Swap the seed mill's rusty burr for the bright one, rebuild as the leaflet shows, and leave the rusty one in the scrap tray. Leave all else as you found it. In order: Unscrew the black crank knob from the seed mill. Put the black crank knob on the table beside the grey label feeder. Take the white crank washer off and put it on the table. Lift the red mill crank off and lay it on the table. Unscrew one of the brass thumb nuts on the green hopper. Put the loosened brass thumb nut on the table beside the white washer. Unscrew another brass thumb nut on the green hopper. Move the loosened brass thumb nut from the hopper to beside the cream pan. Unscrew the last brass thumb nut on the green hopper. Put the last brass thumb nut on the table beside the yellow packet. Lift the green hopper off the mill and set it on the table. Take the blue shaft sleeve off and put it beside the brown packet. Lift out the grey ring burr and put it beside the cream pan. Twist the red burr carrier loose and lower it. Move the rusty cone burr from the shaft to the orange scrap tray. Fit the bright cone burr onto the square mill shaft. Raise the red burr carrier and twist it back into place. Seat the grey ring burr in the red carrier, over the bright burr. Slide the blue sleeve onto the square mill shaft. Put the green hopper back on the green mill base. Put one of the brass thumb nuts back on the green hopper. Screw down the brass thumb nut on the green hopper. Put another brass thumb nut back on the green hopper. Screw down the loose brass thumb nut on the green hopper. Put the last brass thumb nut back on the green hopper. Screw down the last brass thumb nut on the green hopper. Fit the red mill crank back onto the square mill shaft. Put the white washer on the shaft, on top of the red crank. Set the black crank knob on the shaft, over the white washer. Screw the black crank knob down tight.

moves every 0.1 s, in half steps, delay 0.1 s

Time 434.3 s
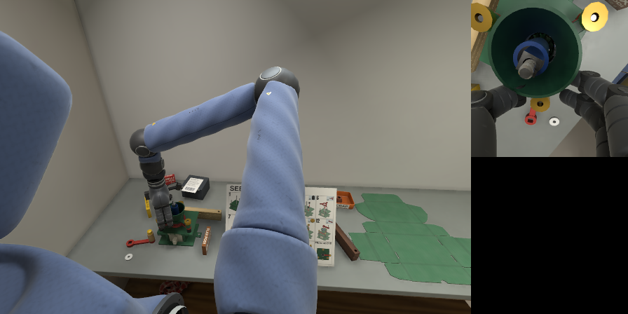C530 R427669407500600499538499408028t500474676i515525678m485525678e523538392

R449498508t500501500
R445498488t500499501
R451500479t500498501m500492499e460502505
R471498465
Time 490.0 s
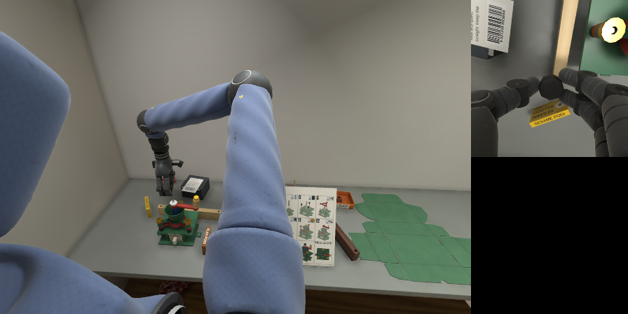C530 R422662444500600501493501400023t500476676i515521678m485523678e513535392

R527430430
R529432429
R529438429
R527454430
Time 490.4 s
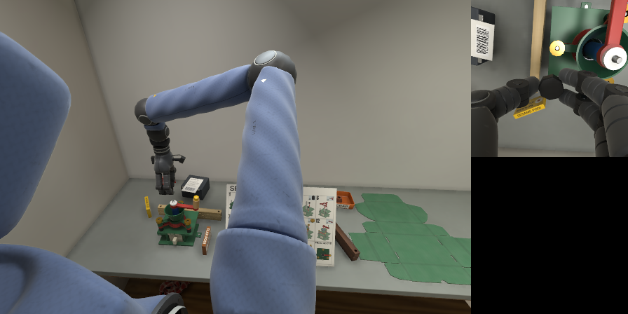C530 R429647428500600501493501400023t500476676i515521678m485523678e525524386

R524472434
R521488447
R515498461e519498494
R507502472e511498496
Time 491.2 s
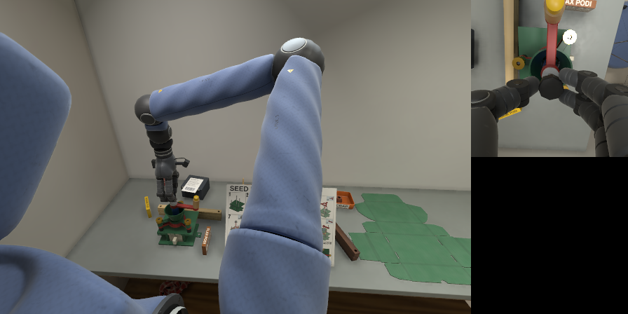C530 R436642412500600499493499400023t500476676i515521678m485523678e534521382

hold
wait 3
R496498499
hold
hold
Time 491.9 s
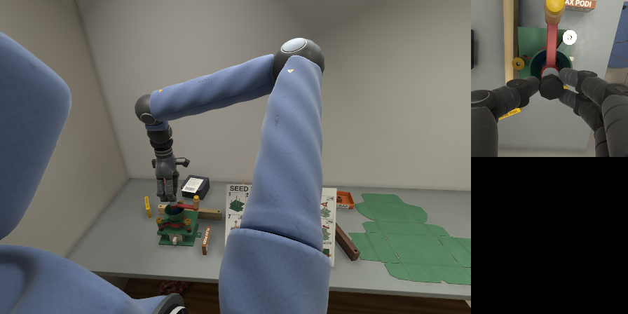C530 R436643412501600499493499400023t500476676i515521678m485523678e534521382

hold
R497504496
R497508496
R498510498
R496508499
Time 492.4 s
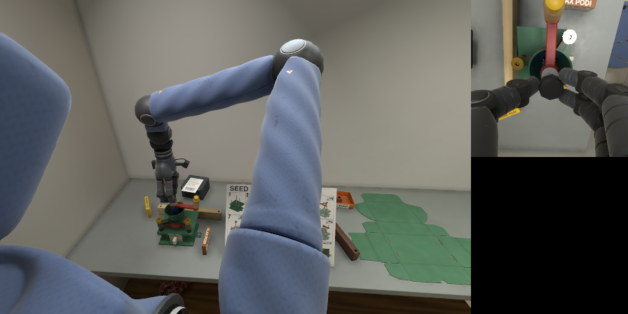C530 R436644412501600499493499400023t500476676i515521678m485523678e533522383

R496506499
R497504496
hold
hold
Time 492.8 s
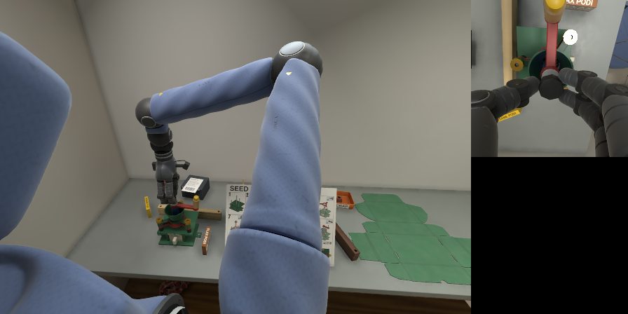C530 R436646412501600499493499400023t500476676i515521677m485523678e533523383

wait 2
Rt500506498i500496499m500496499
Rt500501500i500501500m500500501
Rt500499500i500502500m500502500
Rt500498500i500503500m500503500
Rt500497500i500504500m500504500
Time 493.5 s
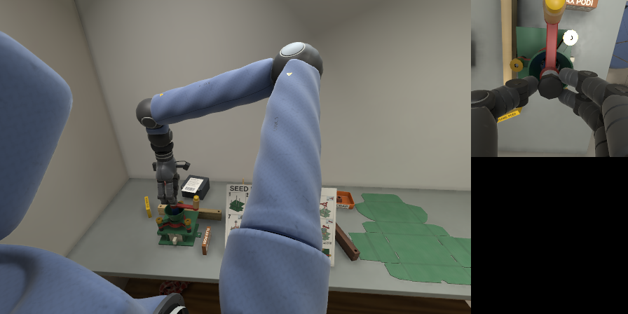C530 R436646412501600499493499400026t500474677i515522677m485523678e533523383

R496498499m500503500
Rt500498500
Ri500503500m500501500
Rm500501500
Rm500502500
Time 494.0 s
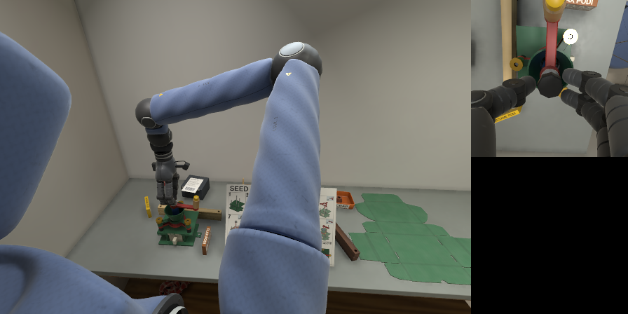C530 R436646412501600499493499400033t500471677i515527678m485527678e533523383

R483498497
R457498498i500501501
R451498489
R470498473
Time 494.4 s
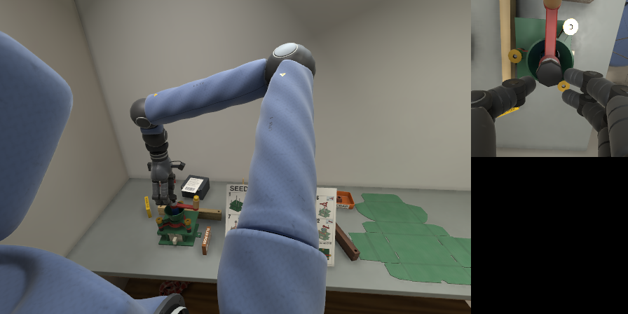C530 R429646411501600499493499400035t500471677i515528678m485528678e527524385

R507498472
R541498488e541498490
R558498495e554496486
R569500489e562500482
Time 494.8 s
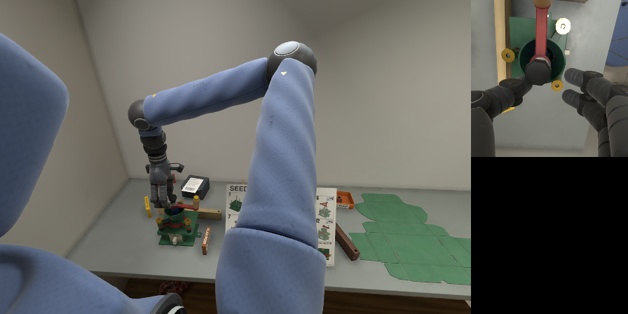C530 R435645409500600500494500400044t500462678i515528679m485528678e534522383

R557500498t500509498
R526500530t500510498
R488498545t500503499
R455500531t500500501
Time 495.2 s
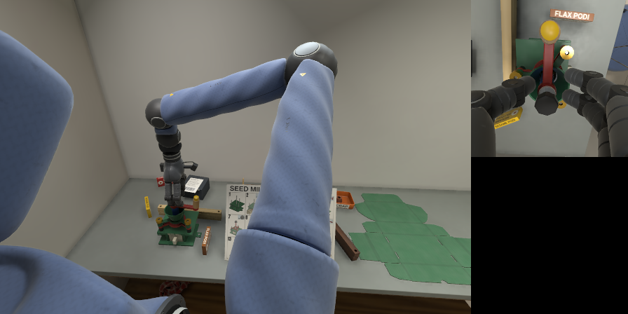C530 R442646413500600499494499400035t500472676i515528679m485530678e538523382

R437500512t500499500m500498500
R431500503t500499500m500492499
R444498484i500497499e457500510
R470500459i500493498m500498500e484494501
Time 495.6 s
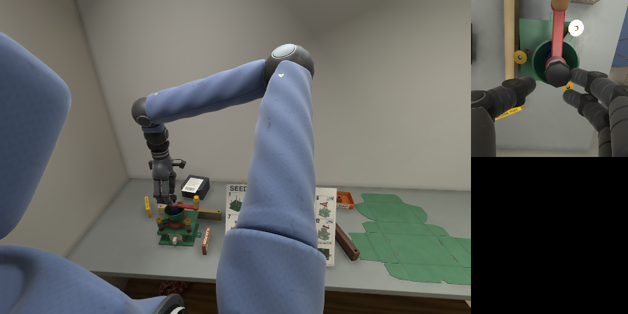C530 R429646414501600499493499400036t500470676i515531679m485528678e527524385

R506498454e520500496
R540496476i500499500m500501500e547504491
R558498493e557502487
R567500489e560500483
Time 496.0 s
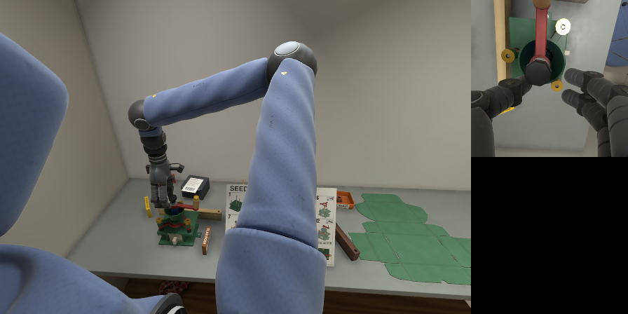C530 R435646409500600500494500400044t500462678i515528678m485528678e534523383

R555500498t500510498
R526498530t500510498
R488498545t500503500
R453500531t500499500
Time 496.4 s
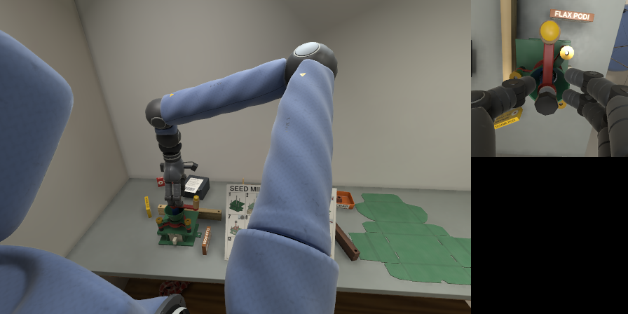C530 R442646413500600499494499400035t500472676i515528678m485530678e538523382

R437500514
R433500502m500492499
R444498484
R470500459i500492499m500498500e486498503
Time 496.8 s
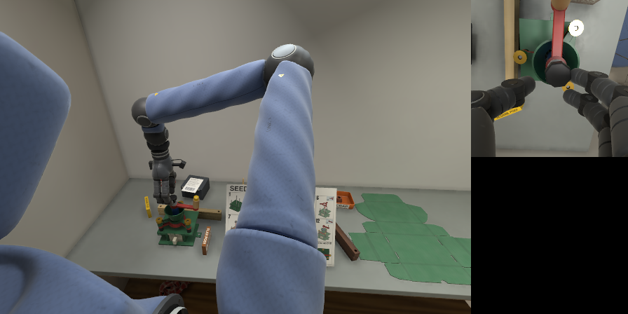C530 R429646414501600499493499400037t500470676i515531679m485528678e527524385

R506498454i500496499
R540496476i500499499m500501500
R557498491
R567500489i500501500
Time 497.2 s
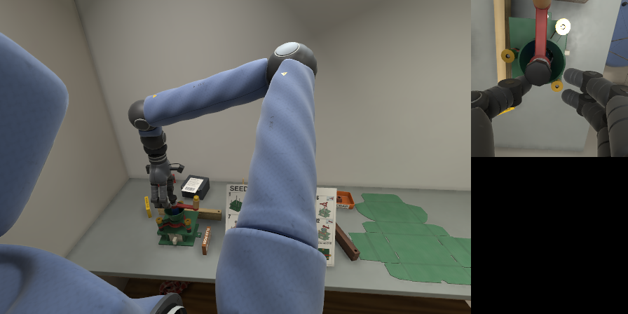C530 R435646409500600500494500400044t500461678i515528678m485528678e534523383

R555500500t500510499
R526498530t500511499e513500495
R506498542t500504500e493502503
R494498523t500500501
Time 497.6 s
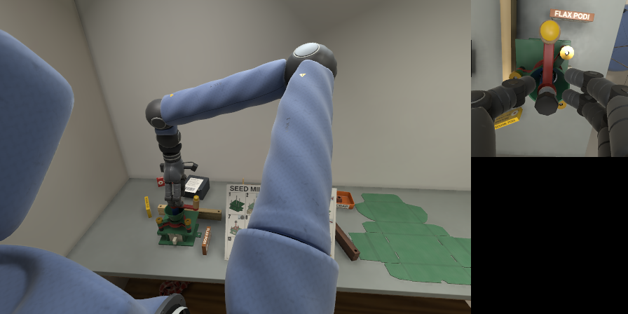C530 R443646413500600499494499400034t500472676i515528678m485529678e539523382

Rt500498500
Rm500497500
Rm500496499
R484500501m500495499
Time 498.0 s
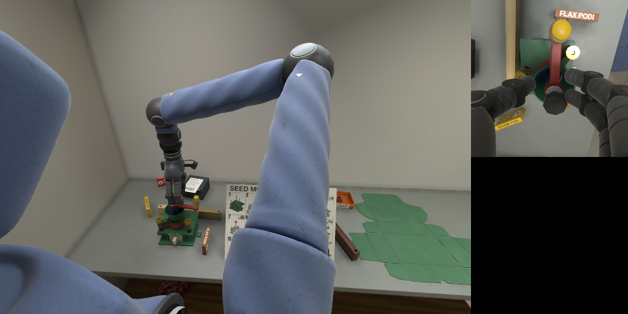C530 R443646414500600499494499400037t500470677i515528678m485532678e539523382

R456500506
R436500508m500493499
R430500505m500490499
R444498484m500492499
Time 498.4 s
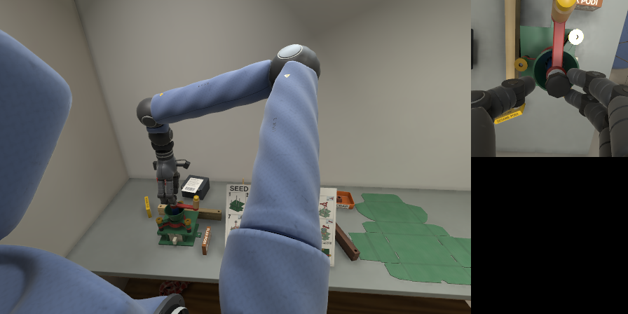C530 R432646415501600498494499400039t500470677i515535679m485528678e529524385

R470500459i500492499m500499500e486496501
R506498454m500503500e517496493
R540496476i500499500e545502489
R557496491e557504487
